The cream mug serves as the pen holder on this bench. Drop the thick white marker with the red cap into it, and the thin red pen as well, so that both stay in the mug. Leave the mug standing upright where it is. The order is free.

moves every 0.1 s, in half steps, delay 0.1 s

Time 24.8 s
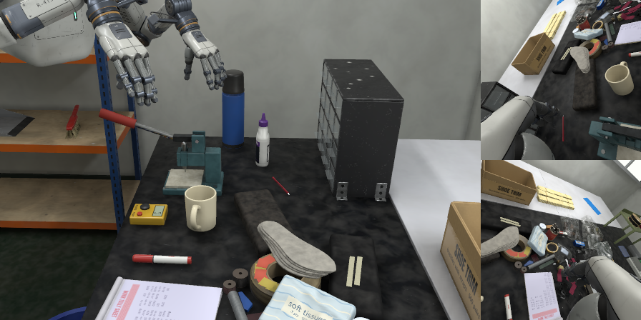C526 R441580492499600500569501427096t515488623i521606624m504606625r487607622l472604602e363553487 L468603587500600500431500572096t515512623i521394624m504394625r487393622l472396602e416582655

hold
Lm500502500
Li498500500m500519499r500511501l500502501
Li496500500m500544485r500542494l502524507
Li495500500m501555462r502563467l506554496
Lm502541456r503551448l507561468
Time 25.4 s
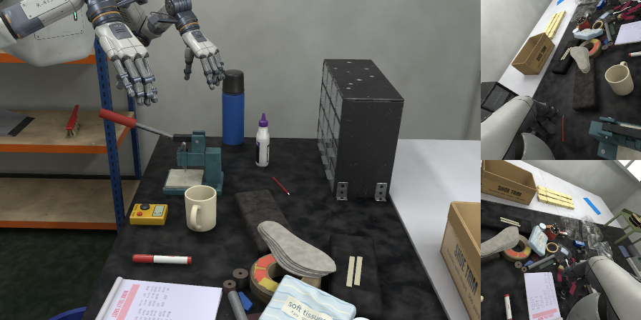C526 R441580492499600500569501427096t515488623i521606624m504606625r487607622l472604602e363553487 L468603587500600500431500572086t515512623i518395624m504428617r487423620l473411608e416582655

Li498500500m502517469r502523457l505538455
Ll501511465
Lm500501494l500500486
Lt500499500i500501500m500500496r500499495l500499494
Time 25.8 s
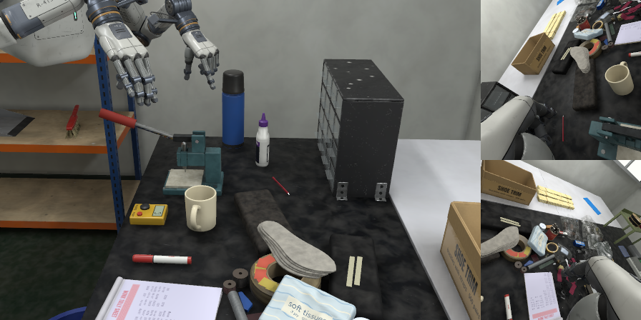C526 R441580492499600500569501427096t515488623i521606624m504606625r487607622l472604602e363553487 L468603587500600500431500572072t515512623i516395624m506456578r490461571l478462564e416582655

R493500492 L510506498498494501500t500488501i500511501
R479500480 L526512494498486501500t500486501i500512501
R464500465 L542520492496476502500t500487499i500515495
R453500454 L554528489494468500500t500489493i500514488
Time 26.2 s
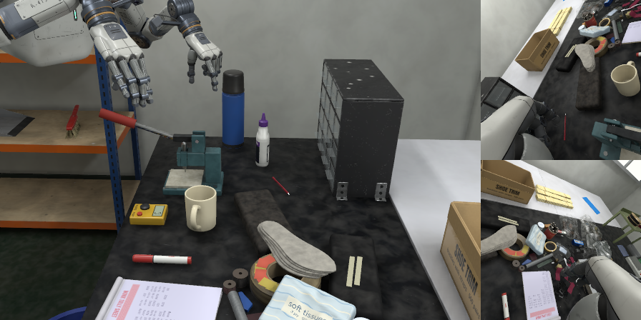C526 R438580489499600500569500427096t515488623i521606624m504606625r487607622l472604602e361553487 L471605587500600499426501567054t515500624i516406625m506456575r490460566l478461560e416584654

R451500455 L562532488494464500500t500487485i500513484
R460500465 L562532488494464500500t501489485i501510488
R472500473 L562534488494464500500t501489489i501510494
R481500480 L560534488494464500500t501490495i501510498
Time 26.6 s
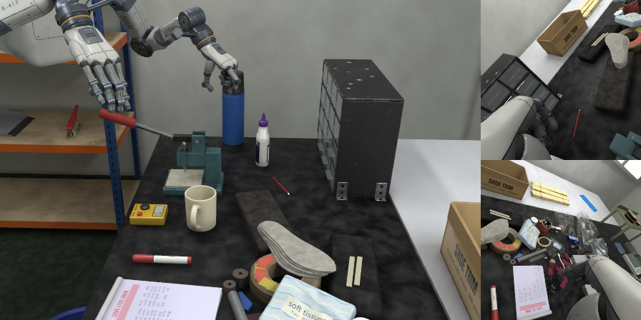C526 R429580480499600500569500427096t515488623i521606624m504606625r487607622l472604602e350554484 L484612584500600494411503545030t516485609i516424608m506456575r490460566l478461560e420588646

R487500488 L562534488494462500500i501505500
L560536488494464500500t501491499i501505500
L559538487494464500500t500500499i500502500m500500499l501500499
R502500499 L557538487494464500500t500496498i501509496m500500497r500500498l501500498
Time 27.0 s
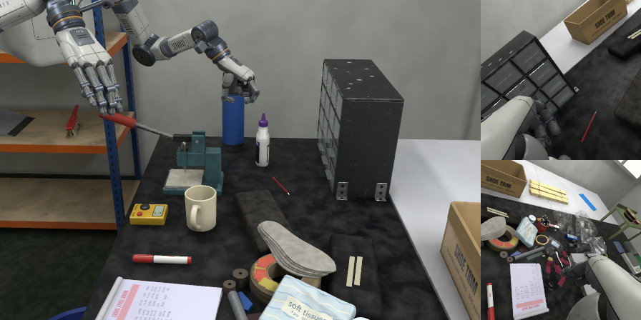C526 R426580478499600500569501427096t515488623i521606624m504606625r487607622l472604602e346553483 L498619581501599489402503519015t517474606i517432608m506456575r490460566l478461560e424593635

L556540488494464500500t500500501i500502500m500501500r501500500l501500500
R500500500 L554542489494464500500t500498501m500500501r500500501
L555544491494462500500t500499500i500501501r500500501
L555546491494462500500t501491496i502509496m500500498r500500498l500500498
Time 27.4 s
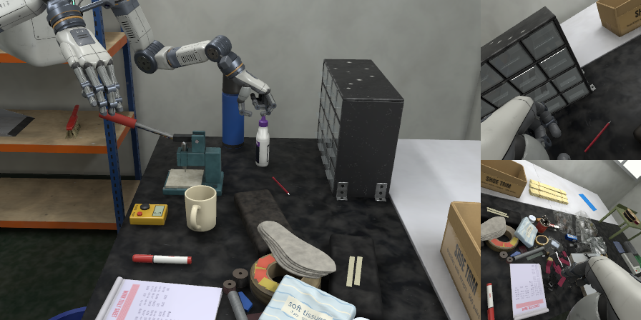C526 R426580478499600500569501427096t515488623i521606624m504606625r487607622l472604602e346553483 L510628579503599484400502492012t517473606i518435607m506457574r490460566l479461560e427596623

L550550490494464500500t501500500i500500501m500500501r500500499l499500500
L546556490494466500500t500501501i499496501m500500501
L538560493496474500500r500500501l500500501
L530562494
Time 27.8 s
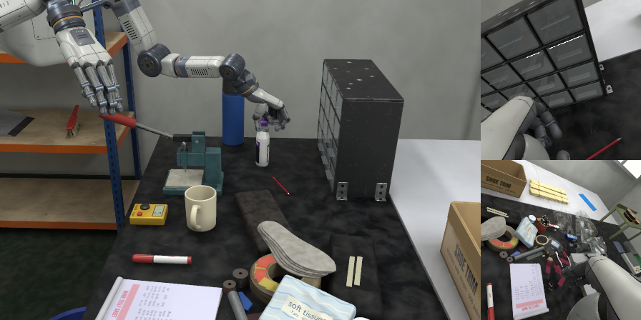C526 R426580478499600500569501427096t515488623i521606624m504606625r487607622l472604602e346553483 L520640576506598481406499467010t517471606i518436607m506457575r490460565l478461559e432595610

L521554498
L511540500
L504526500
hold
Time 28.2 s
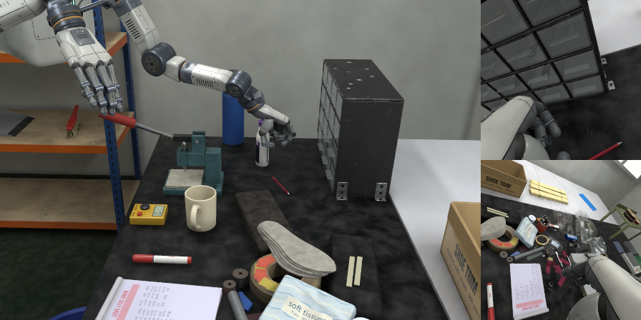C526 R426580478499600500569501427096t515488623i521606624m504606625r487607622l472604602e346553483 L524650576507598481407500464011t517471606i517435607m506457575r490460566l479461560e436593606

hold
hold
R500504500 L500504500
R500516500e499512498 L500516500e501516502
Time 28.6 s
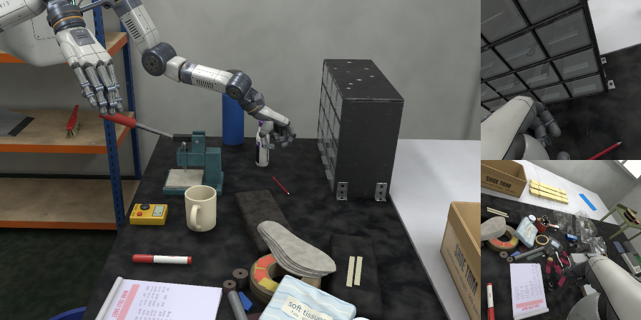C526 R426580478499600500569501427096t515488623i521606624m504606625r487607622l472604602e346553483 L524651576507598481407500464011t517471606i517435607m506457575r490460566l479461560e436593605

R500534500e499530498 L500532500e499534503
R500546500e500542500 L500546500e501544502
R500554500e498548501 L500554500e502542499
R500548500e498544501 L500548500e500542500
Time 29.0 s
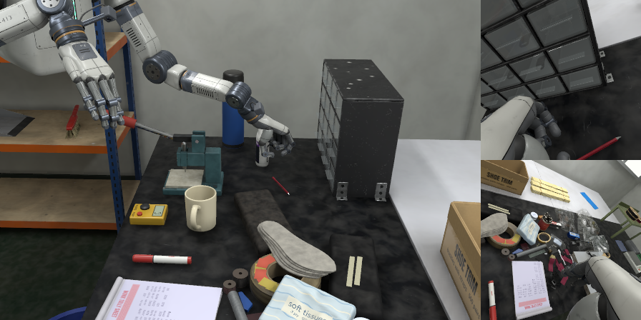C526 R426588478499600500569501427096t515488623i521606624m504606625r487607622l472604602e346559483 L524659576507598481407500464011t517471606i517435607m506457575r490460566l479461560e437598606

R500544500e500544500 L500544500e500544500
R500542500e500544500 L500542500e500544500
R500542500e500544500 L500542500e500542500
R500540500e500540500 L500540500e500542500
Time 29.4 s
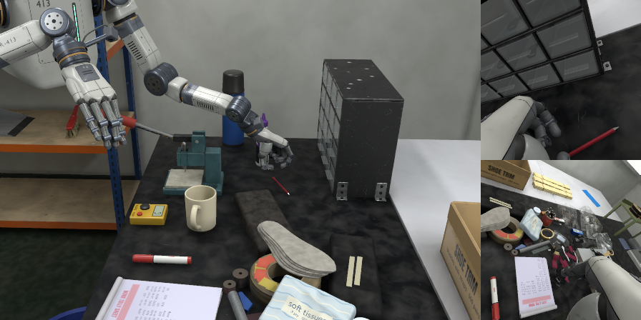C526 R426598478499600500569501427096t515488623i521606624m504606625r487607622l472604602e346569483 L524669576507598481407500464011t517471606i517435607m506457575r490460566l479461560e437608605

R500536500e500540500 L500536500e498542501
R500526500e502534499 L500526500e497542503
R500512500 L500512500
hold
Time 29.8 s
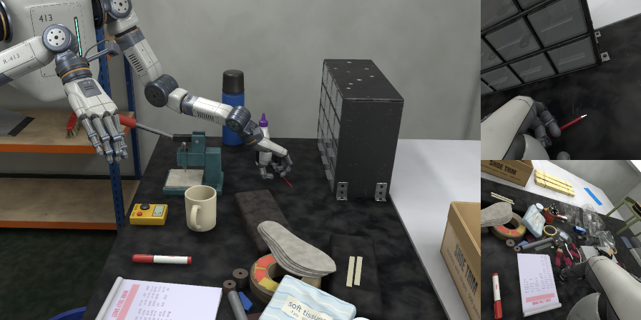C526 R426605478499600500569501427096t515488623i521606624m504606625r487607622l472604602e346577483 L524676576507598481407500464011t517471606i517435607m506457575r490460566l479461560e437617606

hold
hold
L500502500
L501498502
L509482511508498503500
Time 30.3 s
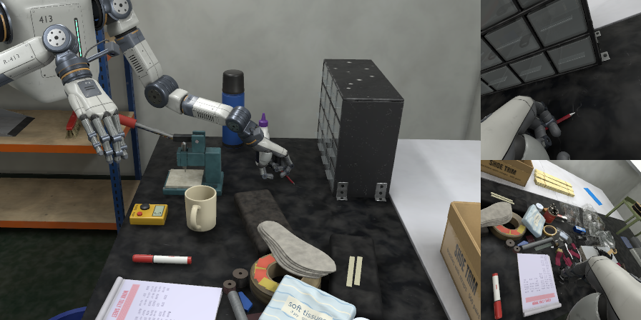C526 R426604478499600500569501427096t515488623i521606624m504606625r487607622l472604602e346578483 L524676576507598481407500464011t517471606i517435607m506457575r490460566l479461560e437617606

L521470524517496506500
L532482537520498507500
L533508545520498507500
L528522536513498505500
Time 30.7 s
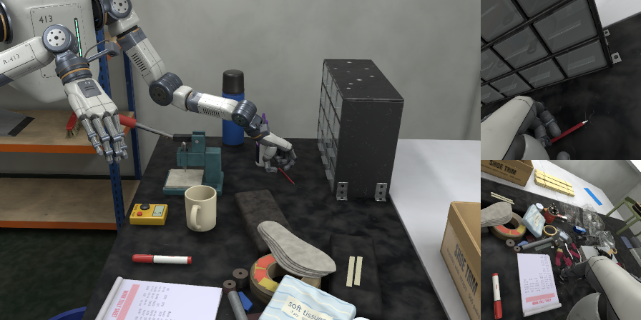C526 R426604478499600500569501427096t515488623i521606624m504606625r487607622l472604602e346578483 L528672581504599490407500462011t517471606i517435607m506457575r490460566l479461560e441615605

L517522521
L506514509502500499500
hold
hold
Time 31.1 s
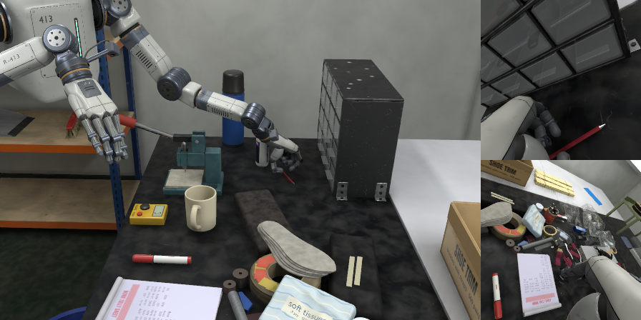C526 R426604478499600500569501427096t515488623i521606624m504606625r487607622l472604602e346578483 L532676586502600497408500462011t517471606i517435607m506457575r490460566l479461560e447611604

L500502500
L499506498500502500500
L499508498501504502500
L499508498501504502500
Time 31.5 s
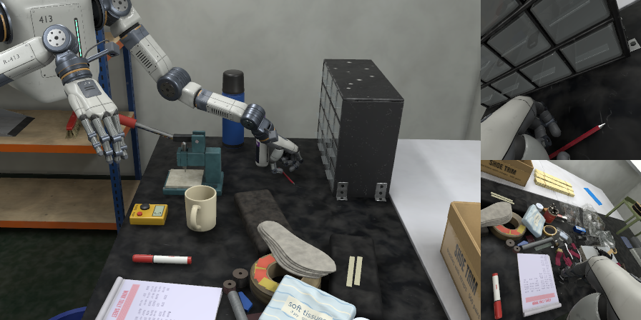C526 R426604478499600500569501427096t515488623i521606624m504606625r487607622l472604602e346578483 L532676586502600497407501462011t517471606i517435607m506457575r490460566l479461560e447611604

L501508497500504500500
L501510497500504500500
L500510500
L500510500
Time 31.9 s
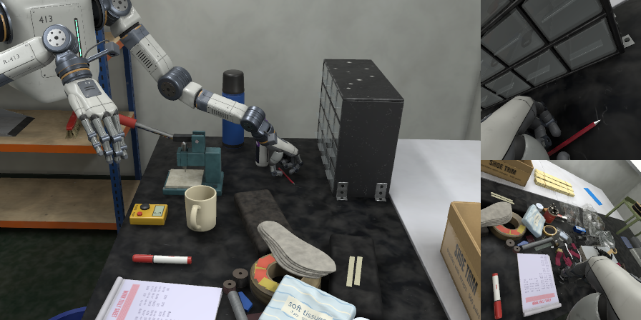C526 R426604478499600500569501427096t515488623i521606624m504606625r487607622l472604602e346578483 L532679586501600497406500465011t517471606i517435607m506457575r490460566l479461560e447610603

L500510500
L500510500
L500500500i500500501
hold
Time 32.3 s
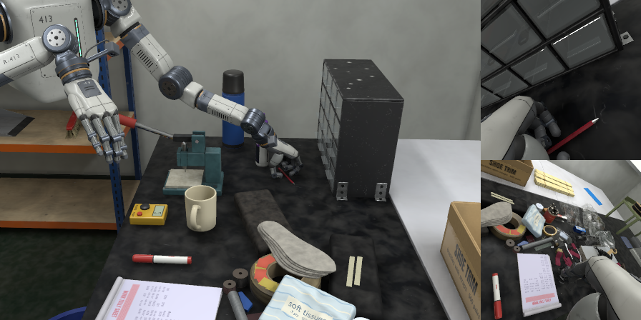C526 R426604478499600500569501427096t515488623i521606624m504606625r487607622l472604602e346578483 L532680586501600497406500465011t517471606i518435607m506457575r490460566l479461560e448610603

hold
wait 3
Lt501499500i500501500
Lt500495500i500505500
hold
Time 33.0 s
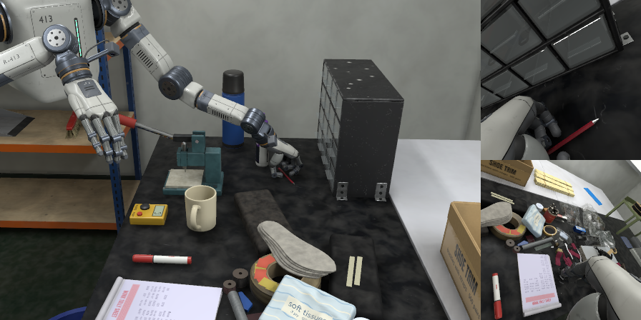C526 R426604478499600500569501427096t515488623i521606624m504606625r487607622l472604602e346578483 L532680586501600497406500465010t517471606i518435608m506457575r490460566l479461560e448610603

Lt500496500i501505500
Li500505500
Lt500499500i500505500
Lt500503500i500505500
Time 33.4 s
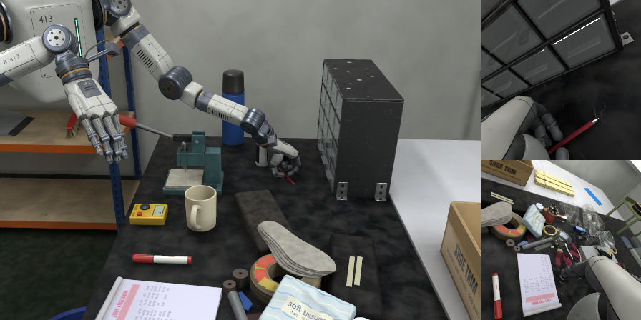C526 R426604478499600500569501427096t515488623i521606624m504606625r487607622l472604602e346578483 L532680586501600497406500465002t517466606i518442608m506457575r490460566l479461560e448610603

Lt500504500i500505500
Li500505500
Lt500499500i500500499
Lt500495499i500501499m500500498r500500498l500500498
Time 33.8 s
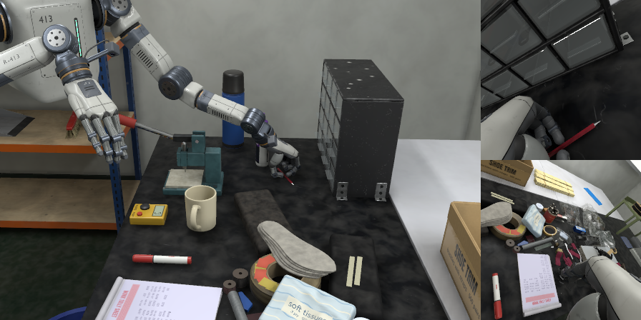C526 R426604478499600500569501427096t515488623i521606624m504606625r487607622l472604602e346578483 L532680586501600497406500465003t517469606i519447608m506457574r490460566l479461560e448610603

Li500501499m500500497r500500497l501500497
Lm500500497
Lt500497499i500502499m500500497r500500497l501499497
L500502500i500503499m500500497r500500497
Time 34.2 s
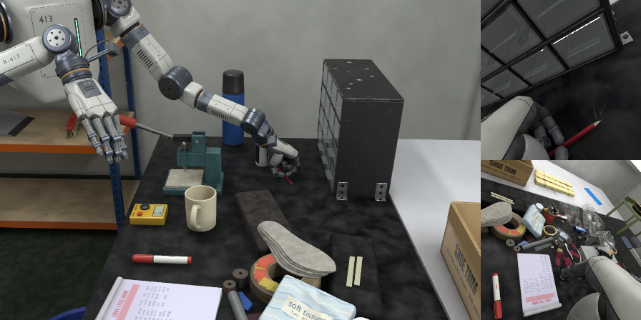C526 R426604478499600500569501427096t515488623i521606624m504606625r487607622l472604602e346578483 L532680586501600497406500465000t517465605i519447607m506456572r490460563l479461557e448610603

Lm500500497l500500498
L500504500m500500497r500499498l500499498
Lm500500497
Lt501497499r499499498
Lm500499498
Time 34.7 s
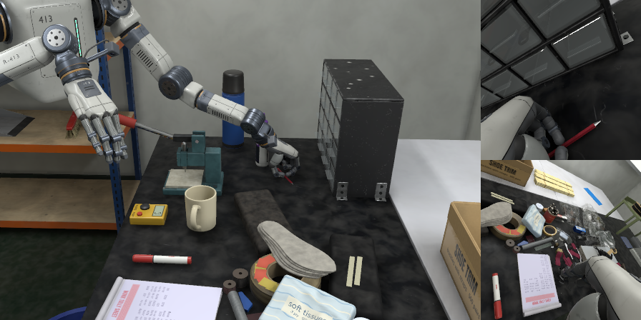C526 R426604478499600500569501427096t515488623i521606624m504606625r487607622l472604602e346578483 L532680586501600497406500465000t517465605i519448607m507456567r491459560l479459554e448610603

hold
hold
L500498500
L499494498
L499484498
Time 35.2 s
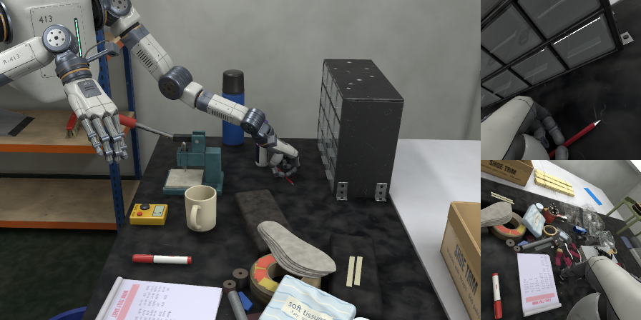C526 R426605478499600500569501427096t515488623i521606624m504606625r487607622l472604602e346578483 L532680586501600497406500465000t518464606i519448607m507455565r490459559l479459553e448610603

L500474500
L501462497502502499500
L504452494506506500500
L508444484513512501500
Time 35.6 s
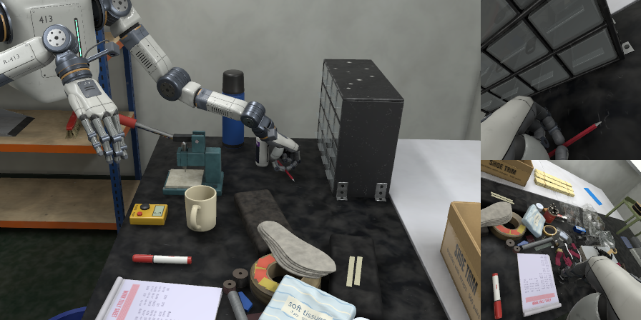C526 R426604478499600500569501427096t515488623i521606624m504606625r487607622l472604602e346578483 L532673585501600498406501466000t518464606i519448607m507455565r490459559l479459553e446611604

L510436472520518502500
L506430461525524503500
L499430455527524502500
L490432448527526502500
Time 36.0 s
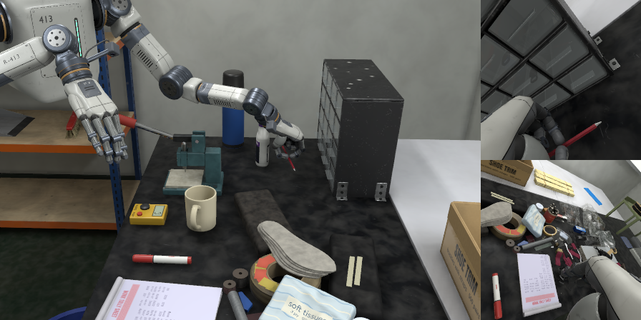C526 R426604478499600500569501427096t515488623i521606624m504606625r487607622l472604602e346578483 L533659580501599514402503481000t518464606i519448607m507455565r490459559l479459553e448609602

L483438447527526502500
L477442443526524500500
L471446439526524500500t500498499i501504498r500499499l500500499
L465450436527524502500
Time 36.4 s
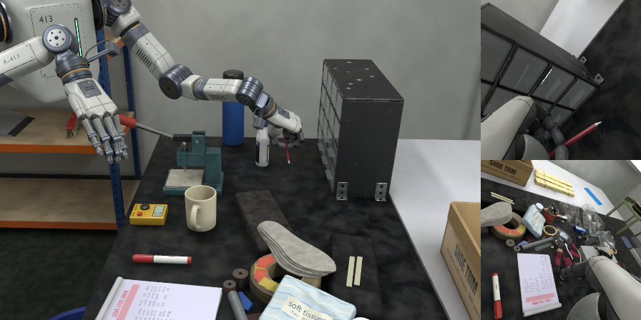C526 R426604478499600500569501427096t515488623i521606624m504606625r487607622l472604602e346578483 L529646568505594533400505500000t518464606i519448607m507455565r490459559l479459553e449607596

L462456438525524503500
L457460436527526502500
L452466435527526502500
L450470436527524502500
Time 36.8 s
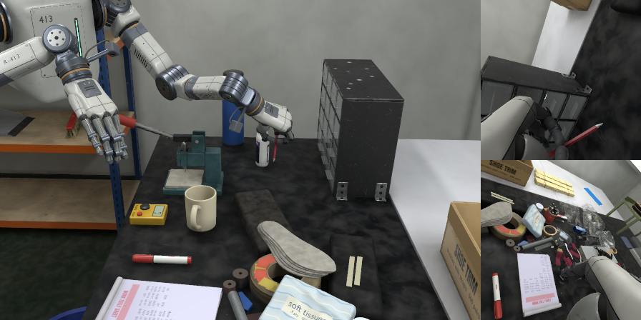C526 R426604478499600500569501427096t515488623i521606624m504606625r487607622l472604602e346578483 L521636555511586550402502520000t518465606i520448607m507455565r490458558l478459552e448605588

L448474437527524502500
L445478438527524502500
L443482439525524503500
L440488438525524503500
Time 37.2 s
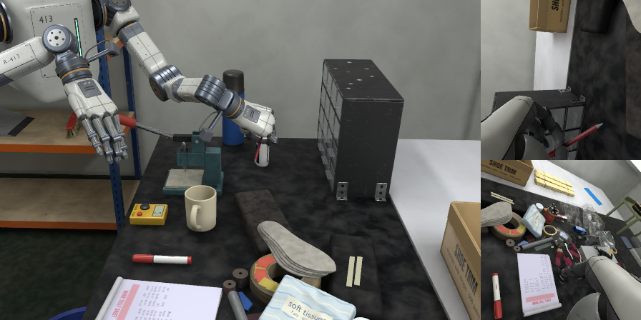C526 R426605478499600500569501427096t515488623i521606624m504606625r487607622l472604602e346578483 L510630542520575563407494537000t518465606i520448607m507455565r490458558l478459552e445603580

L439490441527524502500
L435496442527524502500
L434502445527526502500e478488468
L431510448525526503500e485486474
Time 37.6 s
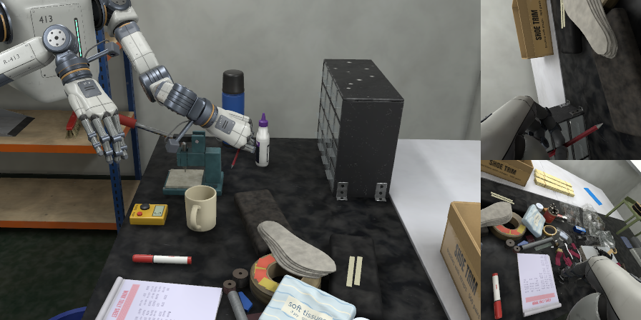C526 R426605478499600500569501427096t515488623i521606624m504606625r487607622l472604602e346578483 L496628529532562572416484551000t518465606i520448607m507455565r490458558l478459552e439600571

L432518454525524503500e485486474
L439524467522520502500e483490479
L452528478518516501500e486496486
L466528490509510501500e491500495
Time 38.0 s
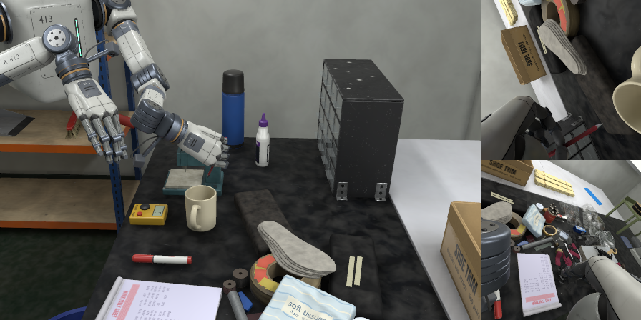C526 R426604478499600500569501427096t515488623i521606624m504606625r487607622l472604602e346578483 L483631520544549575426473561000t518465606i520448607m507455565r490458558l478459552e436598565

L476526499e498502501
L488516503e501502502
hold
hold
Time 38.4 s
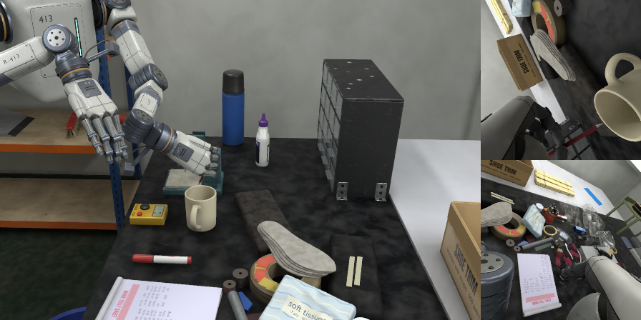C526 R426605478499600500569501427096t515488623i521606624m504606625r487607622l472604602e346578483 L479636520546547575427471563000t518465606i520448607m507455565r490458558l478459552e435598565

hold
L497512499
L494526496e497494493
L492538497e498494490
L493544499500500500500e494494490
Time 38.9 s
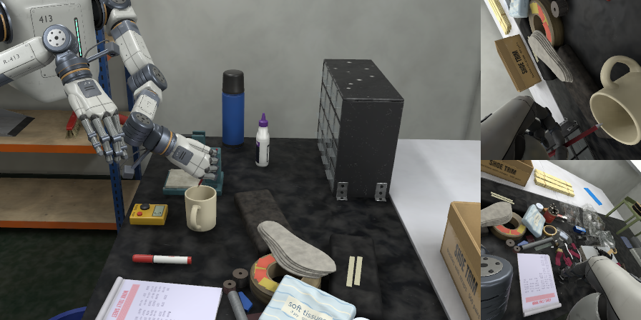C526 R426604478499600500569501427096t515488623i521606624m504606625r487607622l472604602e346578483 L478638519546547575427471562000t518465606i520448607m507455565r490458558l478459552e434598564

L491542499e489496489
L491534499e489494489
L493524499e493496492
L497518499e493498494
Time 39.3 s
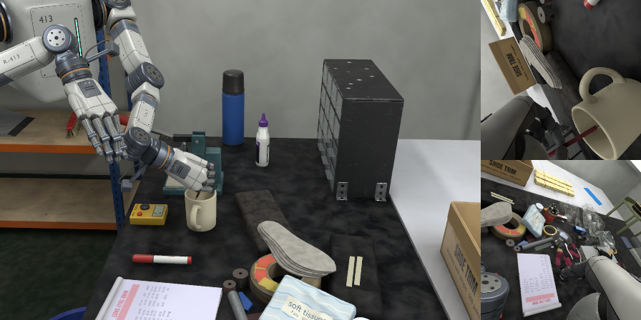C526 R426604478499600500569501427096t515488623i521606624m504606625r487607622l472604602e346578483 L476647519546547576427471562000t518465606i520448607m507455565r490458558l478459552e432596562

hold
hold
hold
hold
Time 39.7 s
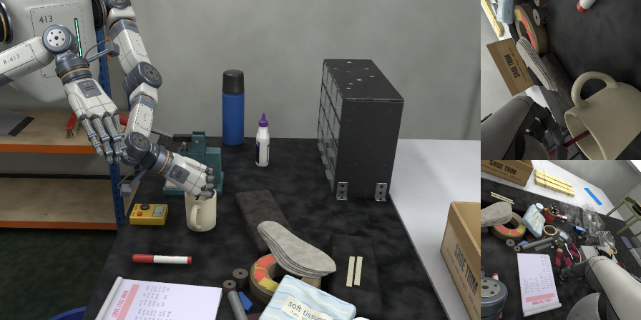C526 R426605478499600500569501427096t515488623i521606624m504606625r487607622l472604602e346578483 L476649519546547575427471562000t518465606i520448607m507455565r490458558l478459552e431596561

Rm500499500
Ri498500500m500485500r500492501l500499501
Ri496500500m500453485r500462496l502480507
Ri495500500m501445465r502437471l505448498
Rm502459453r502447450l507438471
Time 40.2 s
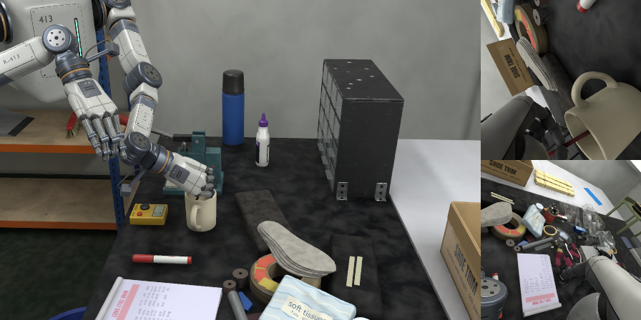C526 R426604478499600500569501427085t515488623i518605624m504572618r487580621l473591608e346578483 L476649519546547575427471562000t518465606i520448607m507455565r490458558l478459552e431596561

Ri498500500m502483465r502474452l505459452
Rr501496473l502487464
Rm501499495l500500483
Rr500501497
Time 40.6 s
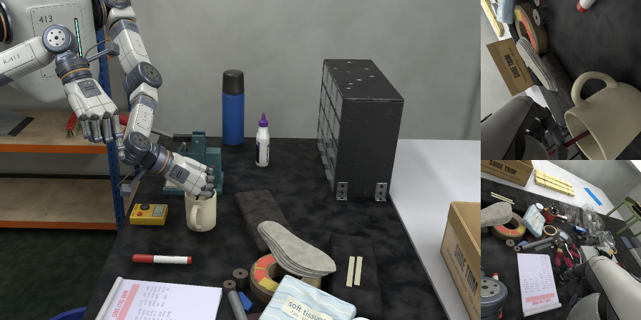C526 R426604478499600500569501427071t515488623i516605624m506544576r490540568l478538564e346578483 L476649519546547575427471562000t518465606i520448607m507455565r490458558l478459552e431596561

Rt500511501i500489501r500500499l501501497 Lt500499500i500502499
L500498500t499500500i500501500
Rt500513501i500487500 L500496500t500502500i500498500
Rt500510497i499487489l500500499 L500494500t500504500i500495500e508492499
